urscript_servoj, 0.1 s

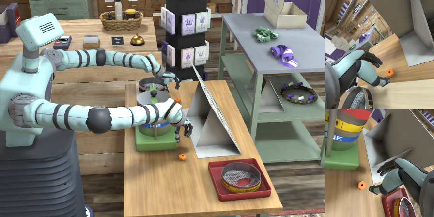R joints 101 54 -92 69 127 -49 -4, 660 -155 897, -1 0 -100, 70 72 -1, 42, tips 13 12 104, 18 67 106, 4 67 105. L joints 65 58 -45 86 62 -86 95, 664 316 872, 16 -3 -99, -88 -46 -12, 42, tips 12 -12 104, 18 -66 106, 4 -66 105. Torso joints 168. Base. Camera 487 -1530 1847, 6 86 -51, 100 -7 -1
servoj([1.7552, 0.9381, -1.6050, 1.2079, 2.2215, -0.8508, -0.0754]) # right
rq_move(122) # right
set_thumb([0.013, 0.012, 0.104]) # right
set_index([0.018, 0.067, 0.106]) # right
set_middle([0.004, 0.067, 0.105]) # right
servoj([1.1391, 1.0142, -0.7805, 1.5057, 1.0771, -1.5078, 1.6632]) # left
rq_move(122) # left
set_thumb([0.012, -0.012, 0.104]) # left
set_index([0.018, -0.066, 0.106]) # left
set_middle([0.004, -0.066, 0.105]) # left
set_torso([0.168])
set_base([0.000, 0.000, 0.0000])

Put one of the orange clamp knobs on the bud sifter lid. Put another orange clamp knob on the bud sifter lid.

servoj([1.6638, 0.8989, -1.5801, 1.1633, 2.2283, -0.7982, -0.2099]) # right
rq_move(121) # right
set_thumb([0.013, 0.012, 0.105]) # right
servoj([1.2232, 0.9138, -0.8113, 1.2960, 1.1208, -1.6013, 1.6855]) # left
set_base([0.000, 0.000, -0.0002])
